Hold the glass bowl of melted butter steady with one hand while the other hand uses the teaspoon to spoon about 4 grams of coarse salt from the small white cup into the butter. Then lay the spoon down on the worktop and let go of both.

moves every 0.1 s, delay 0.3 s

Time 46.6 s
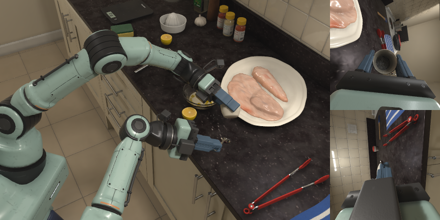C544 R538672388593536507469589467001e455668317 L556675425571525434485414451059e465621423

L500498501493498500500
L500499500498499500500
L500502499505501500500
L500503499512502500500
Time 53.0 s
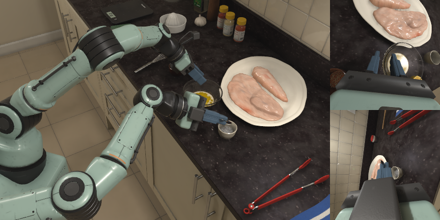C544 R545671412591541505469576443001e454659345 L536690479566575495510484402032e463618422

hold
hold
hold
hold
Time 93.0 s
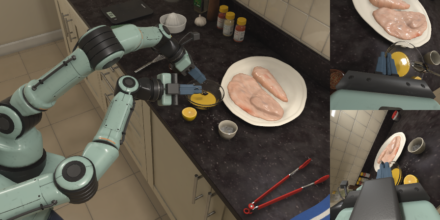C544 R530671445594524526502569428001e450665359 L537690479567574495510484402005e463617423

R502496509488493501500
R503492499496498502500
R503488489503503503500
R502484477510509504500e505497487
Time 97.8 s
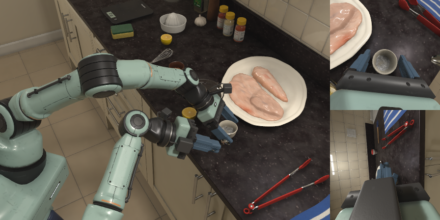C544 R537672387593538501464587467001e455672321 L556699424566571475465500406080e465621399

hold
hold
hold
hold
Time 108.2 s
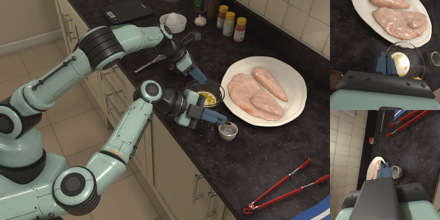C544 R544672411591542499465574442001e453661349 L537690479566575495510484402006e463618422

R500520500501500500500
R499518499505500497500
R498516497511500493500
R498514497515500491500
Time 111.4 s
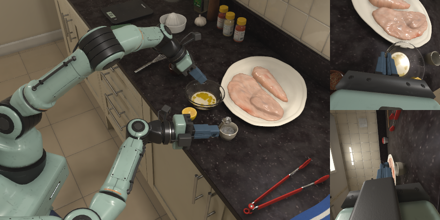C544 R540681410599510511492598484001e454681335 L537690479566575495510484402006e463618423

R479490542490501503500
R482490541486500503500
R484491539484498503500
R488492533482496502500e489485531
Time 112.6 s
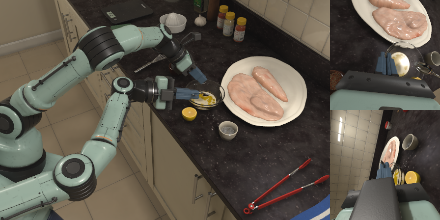C544 R528672441597519513491584446001e449667362 L537690479566575495510484402006e463618423

R503496514479487499500
R502496515479488500500
R502497515480488500500
R503497513483489501500
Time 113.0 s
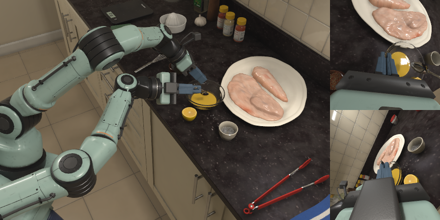C544 R530671445595523522500569427001e449663362 L537690479566575495510484402006e463618423

R504497510487491501500
R506493503492492502500
R509488494496493504500e503494492
R514482480502494507500e510493476
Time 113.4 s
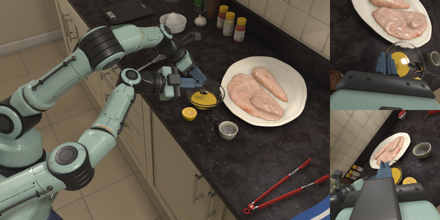C544 R531670449592529528510551415001e447659364 L537690479566575495510484402006e463618423

R520479466508494509500e515494463
R527483453512494511500e519497450
R531490444513494511500e519503444
R533501440513494512500
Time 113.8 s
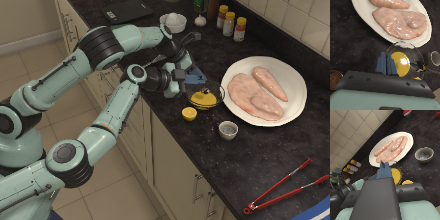C544 R533667449588534533515546413001e447656363 L537690479566575495510484402006e463618423

R534508439513494511500
R533516440513494511500
R531520444513494510500
R526519453511495509500
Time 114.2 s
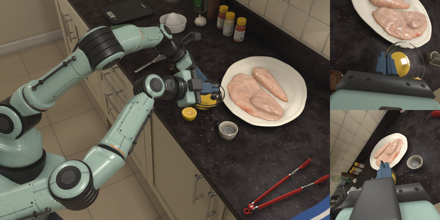C544 R541663433581539543514559420001e453656347 L537690479566575495510484402006e463618423

R520515465508496507500
R512509479505498504500
R506504489
hold
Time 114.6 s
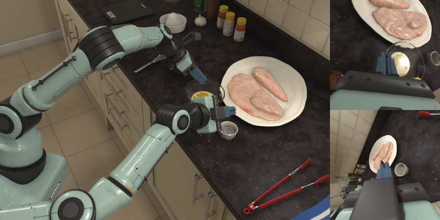C544 R551669415573541554512570430001e456661333 L537690479566575495510484402006e463618423

hold
hold
hold
R500504501499500500500
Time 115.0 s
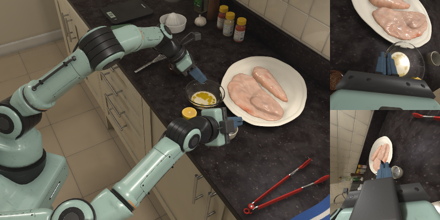C544 R554671410571541557511574433001e456663330 L537690479566575495510484402006e463618423

R500510501498500500500
R500519502497500500500e500510502
R500525502496500499500e500513502
R500527502496500499500e500514502
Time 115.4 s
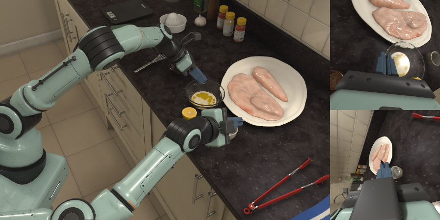C544 R554671409571542557510574433001e456663330 L537690479566575495510484402006e463618423

R500524501497500499500
R500521500500500500500
R500517499505500501500
R501515497512500502500
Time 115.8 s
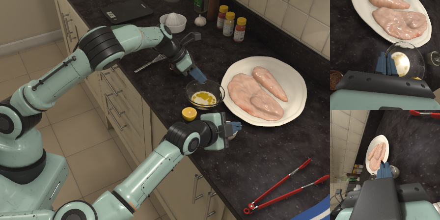C544 R554677410571543556511571431001e456666331 L537690479566575495510484402006e463618423

R500514497518500503500
R501514497521500503500
R500513500521500503500
R500510501516500503500
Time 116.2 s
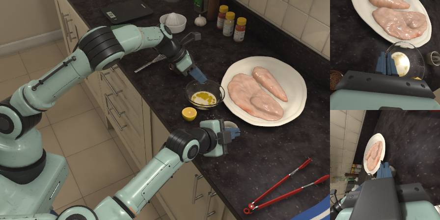C544 R554683410571542557511573433001e456670330 L537690479566575495510484402006e463618423

R500505501511500502500
R500501501508500502500
R500498499510500502500
R500496498513500502500
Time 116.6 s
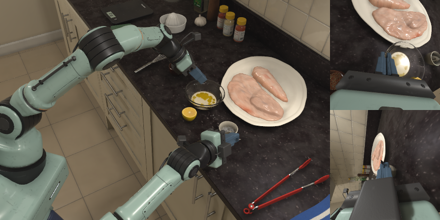C544 R554687409570530565508587451001e455679326 L537690479566575495510484402006e463618423

R500494496517500502500e496518497
R501490494518499503500e496517496
R502487491517500503500e496515495
R502486490513500502500
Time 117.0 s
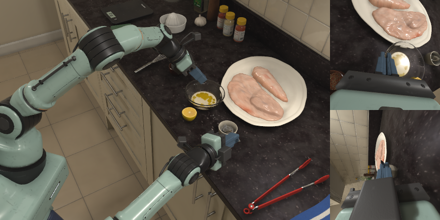C544 R554687409569525568506592460001e454682325 L537690479566575495510484402006e463618423

R502488491509500501500
R500493495
R500495497
R500498499501500500500
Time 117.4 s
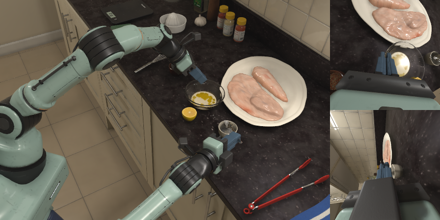C544 R555684407569514571504597478001e453686324 L537690479566575495510484402006e463618423

hold
hold
hold
R495499504500503500500
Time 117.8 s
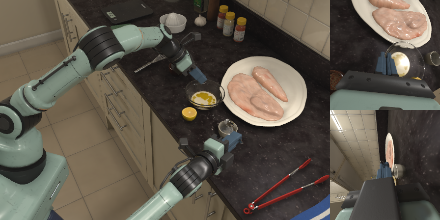C544 R555682406568511572503598482001e453687323 L537690479566575495510484402006e463618423

R490498509500506500500
R484495514500510500500
R482494516500513500500
R481492515501515500500 L500500500500500500500
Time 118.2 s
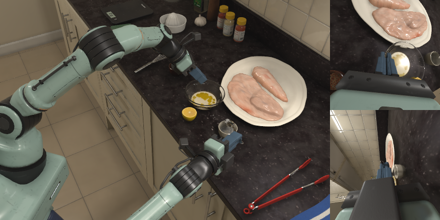C544 R555682406569511572503598482001e453687323 L537690479566575495510484402006e463618423

R479491518500518500500e489528529
R475490522500521500500e491518532
R470489530497523499500e497502534
R467488536494524499500e503484536
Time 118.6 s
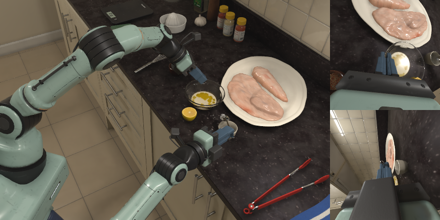C544 R549681411576512563501598481001e450694326 L537690479566575495510484402006e463618423

R467487541490523498500e508464540
R468488544487521498500e509449546
R472491543484517499500e505444549
R476490539482512499500e500446548
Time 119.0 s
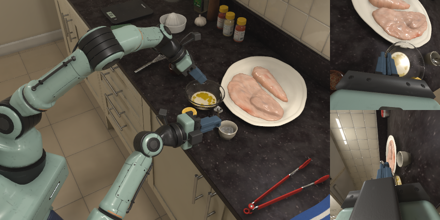C544 R541678419589513544496598479001e449697336 L537690479567574495510484402006e463618423

R485490531480506498500e497455538
R493491523478499498500
R499492518477494498500
R502492516476491498500
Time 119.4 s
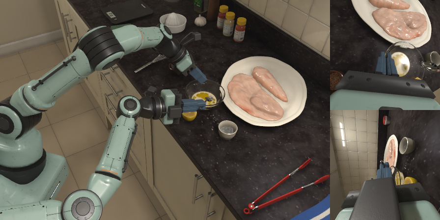C544 R531675433596517524492593465001e451681350 L537690479567574495510484402006e463618422

R502493516476490499500
R502494517476489498500
R501495518477489499500
R502496518477489498500
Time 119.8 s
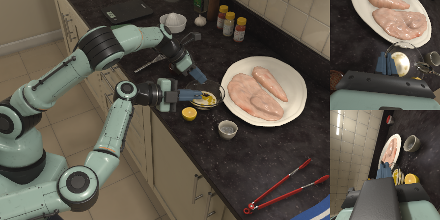C544 R530672440595520522495582443001e450671357 L538690479566575495510484402006e463618423

R501496518478489499500
R502497517479490499500
R502497514482491500500
R502497511486492501500
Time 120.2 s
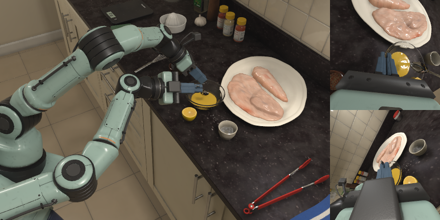C544 R531670445593525527504565424001e449665361 L538690479567574495510484402006e463618423

R502494501493497502500
R501489490502502503500e503496495
R500484478510509504500e507499486
R500482469515513504500
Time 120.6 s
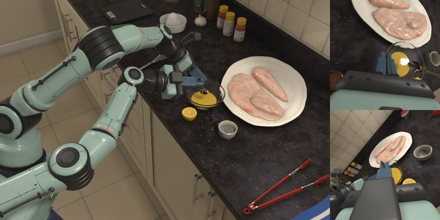C544 R531669450590531530513547413001e447660365 L537690479567574495510484402006e463618423

R500486462518515505500
R500493457519516505500
R501501453519516505500
R501506450519517505500e512515466 L499501500500500500524
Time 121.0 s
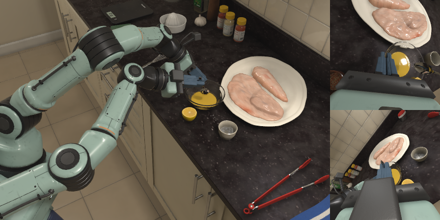C544 R531666446590533527506552415001e448659362 L538690479567574495510484402006e463618423

R502508445518516504500e511518462
R503509439517514504500e511520455 L500500500500500500510
R504509431515513504500e510520447 L500497500
R505509425513512503500e507521442 L499491500500500500511
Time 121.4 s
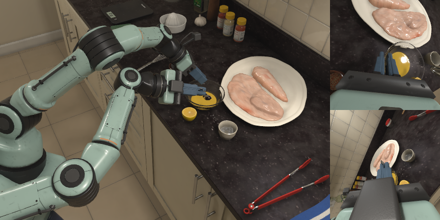C544 R531664431593533518489569428001e452661352 L537690479567574495510484402026e463618423

R505509422512511503500e504521441 L498482499
R506510421512511503500e500521440 L498474497500501500515
R505509422512510503500e496521442 L501471487501503500500
R505508423512510503500e493520445 L506473474502506499516
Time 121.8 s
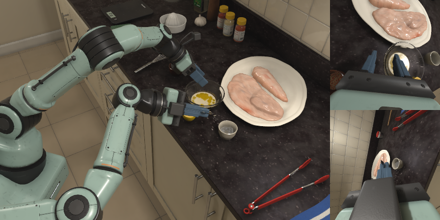C544 R532667411593534510477579444001e455668337 L537690479567574495510484402047e463617423

R505508432511509503500e491518453 L513481458504510498500
R504507446508507502500 L519488446505513497505
R502505465505505502500 L521494438505515497500
R501503482503503501500 L522499435505516497504e496495472
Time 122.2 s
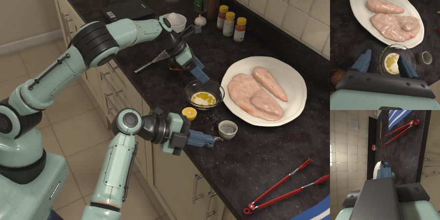C544 R534670387593536504469585458001e455674318 L537682476567574494507485401078e460613420

L522503434505516497500e499499472
L522508434505516497503
L521512434505515497500
R500500500 L520514435505515497500
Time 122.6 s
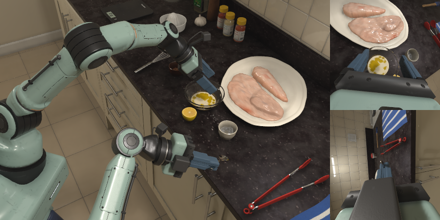C544 R534672373592538501464587466001e452678309 L543679458567573488492490401087e457610413

L517514443504514497500
L513512454503511498500e504507483
L509508470502507498500e503506488
L504504483501504499500
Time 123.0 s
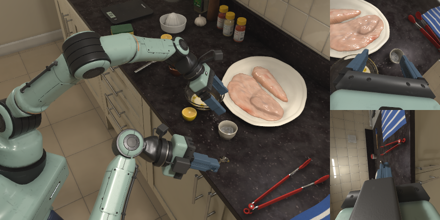C544 R535672372592538501464587467001e452678309 L550682437567571480476496403090e458611404

hold
L500500498
hold
hold
